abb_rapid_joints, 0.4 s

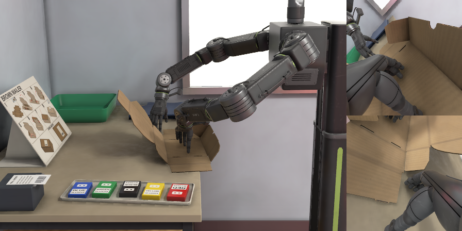R joints 77 40 -107 62 118 -50 -64, 575 -249 823, -6 -19 -98, 29 94 -20, 81, tips 13 -11 103, 18 89 104, 3 90 105, -11 90 102, -23 88 86. L joints 57 36 -85 92 88 -42 -40, 461 30 815, 1 -7 -100, -9 99 -7, 78, tips 12 10 102, 18 -89 104, 4 -73 107, -11 -90 102, -24 -88 86. Torso joints 748. Base. Camera 437 1910 1425, 4 -97 -25, -100 -4 -2
T_ROB_R: MoveAbsJ [77.3,39.5,-106.6,61.9,118.3,-49.5,-63.9], vmax, fine, tool0;
T_ROB_R: g_MoveTo 80.6;
T_ROB_R: Set_thumb [12.9,-10.6,102.9];
T_ROB_R: Set_index [17.8,89.3,103.8];
T_ROB_R: Set_middle [3.2,89.5,105.1];
T_ROB_R: Set_ring [-10.6,90.0,102.2];
T_ROB_R: Set_little [-23.4,87.9,85.6];
T_ROB_L: MoveAbsJ [57.0,35.8,-85.3,92.4,87.9,-41.5,-40.0], vmax, fine, tool0;
T_ROB_L: g_MoveTo 78.0;
T_ROB_L: Set_thumb [11.6,9.7,102.5];
T_ROB_L: Set_index [17.8,-88.6,104.0];
T_ROB_L: Set_middle [4.1,-73.2,107.2];
T_ROB_L: Set_ring [-10.9,-90.4,101.8];
T_ROB_L: Set_little [-24.0,-88.2,85.6];
Set_torso [748.1];
Set_base [0.0,0.0,0.0];

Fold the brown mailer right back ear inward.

T_ROB_R: MoveAbsJ [77.7,44.2,-108.5,70.4,114.7,-45.3,-57.9], vmax, fine, tool0;
T_ROB_R: Set_index [18.2,90.1,103.9];
T_ROB_R: Set_middle [2.9,89.5,105.2];
T_ROB_R: Set_ring [-10.6,90.0,102.3];
T_ROB_R: Set_little [-23.8,88.3,85.4];
T_ROB_L: MoveAbsJ [55.5,36.5,-84.0,92.0,91.7,-41.4,-45.9], vmax, fine, tool0;
T_ROB_L: g_MoveTo 80.6;
T_ROB_L: Set_thumb [10.5,5.4,103.1];
T_ROB_L: Set_index [17.9,-89.5,104.5];
T_ROB_L: Set_middle [3.5,-88.4,105.1];
T_ROB_L: Set_ring [-11.6,-89.8,102.3];
T_ROB_L: Set_little [-23.9,-88.2,85.7];
Set_base [0.0,-0.1,0.0];
